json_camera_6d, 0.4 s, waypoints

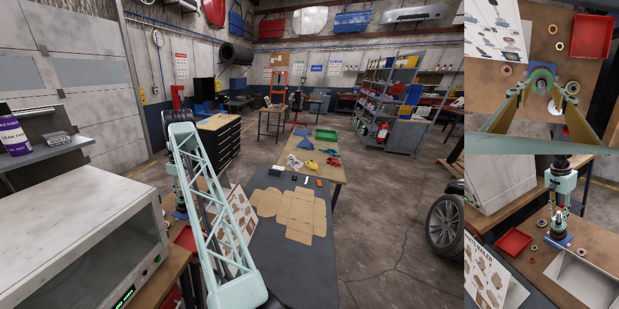R -372 261 1270, 0 91 42, -39 39 -84, 56. Camera 989, 0 -90 -43
{"arm": {"position": [-0.372, 0.261, 1.270], "rotation": [0.920, 0.162, -0.357, -0.392, 0.385, -0.835], "gripper": 0.056}}

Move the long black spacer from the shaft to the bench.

{"arm": {"position": [-0.371, 0.294, 1.286], "rotation": [0.920, 0.167, -0.354, -0.392, 0.397, -0.830], "gripper": 0.056}}
